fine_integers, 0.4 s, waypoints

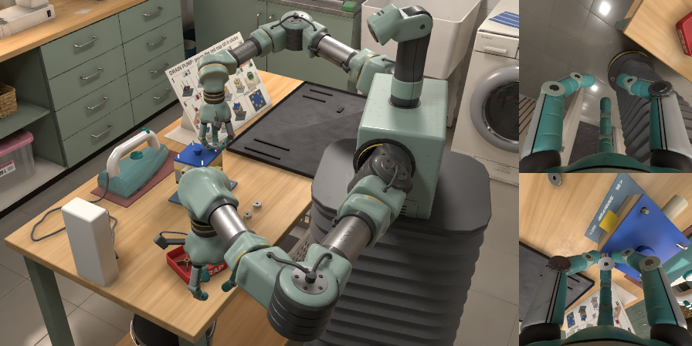R 543 -192 163, 1 0 -100, 100 -9 1, 19, tips 0 -17 146, 15 9 146, -16 10 146. L 336 402 225, 0 0 -100, 71 -70 0, 37, tips 0 27 146, 23 -13 146, -23 -13 146. Base. Camera 14 1153 1060, 23 -79 -57, -96 -28 0
54297,-19215,16265,23152,21147,78,1946,0,-1677,14601,1544,927,14606,-1571,961,14599,33597,40243,22493,-28944,-12159,6,3744,0,2685,14621,2298,-1312,14625,-2330,-1333,14646,0,0,0

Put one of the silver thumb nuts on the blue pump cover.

54312,-19148,15987,23246,21030,125,566,0,-405,14014,-348,-160,13530,403,-45,13513,33613,40275,22478,-28954,-12268,30,3742,0,2630,14622,2303,-1322,14620,-2325,-1272,14639,-9,-1,-3
